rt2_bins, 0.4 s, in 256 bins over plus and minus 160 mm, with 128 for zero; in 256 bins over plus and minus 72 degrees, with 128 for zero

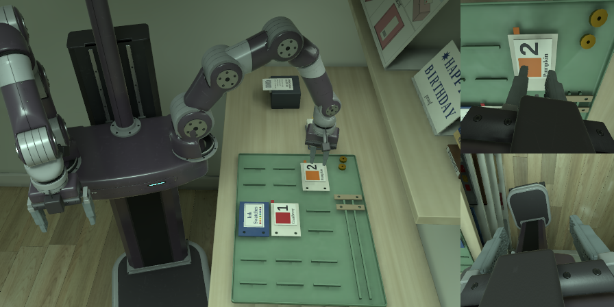R 326 -123 309, 0 0 -100, 0 -100 0, 94. L 33 579 79, 0 -1 -100, 43 91 -1, 28. Base. Camera 1040 132 1122, -72 12 -69, 18 98 -3

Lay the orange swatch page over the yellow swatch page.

0 128 128 128 128 128 128 0 142 121 117 129 128 145 178 128 128 128
